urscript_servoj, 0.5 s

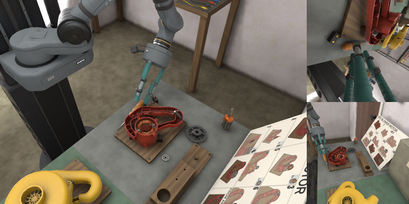R joints -44 -9 42 117 -56 72 -7, 411 164 51, 11 -71 -70, 91 -21 36, 34. Torso joints 746. Camera 825 -267 670, -43 53 -73, 77 64 2
servoj([-0.7632, -0.1486, 0.7322, 2.0443, -0.9831, 1.2618, -0.1230])
rq_move(187)
set_torso([0.746])

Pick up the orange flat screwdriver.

servoj([-0.7683, -0.1751, 0.7772, 2.0888, -1.0003, 1.1647, -0.0344])
